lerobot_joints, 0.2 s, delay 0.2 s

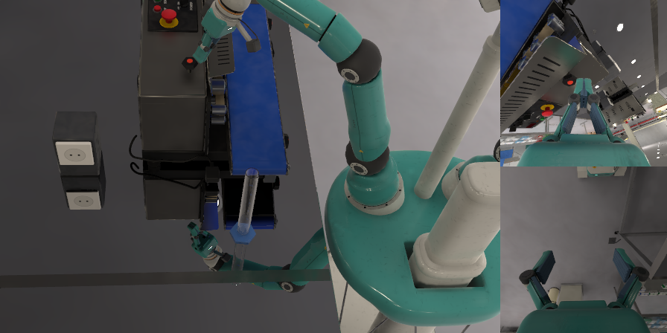R joints -16 33 45 -20 107 11, 524 -197 300, 0 0 -100, 0 100 0, 96. L joints 55 -10 68 -23 86 -15, 176 616 366, 0 37 -93, -71 65 26, 0. Torso joints 530. Camera -933 682 1380, 61 -12 -78, -7 -99 9
{"right_j1.pos": -15.7, "right_j2.pos": 32.6, "right_j3.pos": 45.3, "right_j4.pos": -20.1, "right_j5.pos": 106.7, "right_j6.pos": 10.6, "right_grip.pos": 100, "left_j1.pos": 55.0, "left_j2.pos": -9.8, "left_j3.pos": 67.8, "left_j4.pos": -22.6, "left_j5.pos": 85.8, "left_j6.pos": -15.4, "left_grip.pos": 0, "t1.pos": 529.8}

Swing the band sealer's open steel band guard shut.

{"right_j1.pos": -15.6, "right_j2.pos": 32.6, "right_j3.pos": 45.3, "right_j4.pos": -20.1, "right_j5.pos": 106.7, "right_j6.pos": 10.6, "right_grip.pos": 100, "left_j1.pos": 52.3, "left_j2.pos": -15.0, "left_j3.pos": 79.2, "left_j4.pos": -24.5, "left_j5.pos": 81.1, "left_j6.pos": -10.9, "left_grip.pos": 0, "t1.pos": 529.8}
